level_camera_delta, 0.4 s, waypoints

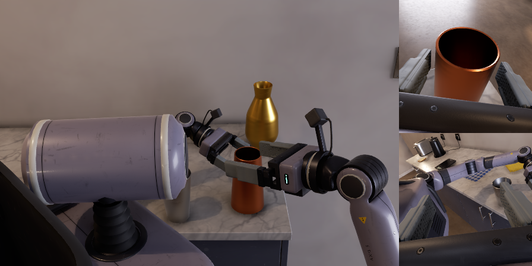R 71 449 674, -74 21 64, 66 10 74, 94. L 94 706 1045, 80 33 -51, -54 1 -84, 94. Camera 857, -2 50 86, 100 4 0

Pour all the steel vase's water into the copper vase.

R516564576500522496500 L428482549500500500500
